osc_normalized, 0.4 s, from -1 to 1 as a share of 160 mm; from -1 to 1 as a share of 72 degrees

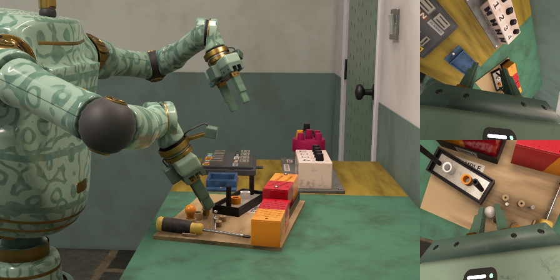R 455 -44 43, 44 22 -87, 45 -89 0, 21. L 479 307 218, 45 -20 -87, 60 -65 46, 50. Base. Camera 691 -1354 414, -17 97 -17, 99 17 0

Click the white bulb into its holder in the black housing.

[0.027, 0.056, 0.280, 0.000, 0.000, 0.022, 0.79, 0.000, 0.000, 0.000, 0.000, 0.000, 0.000, 0.10, 0.000, 0.000, 0.000]
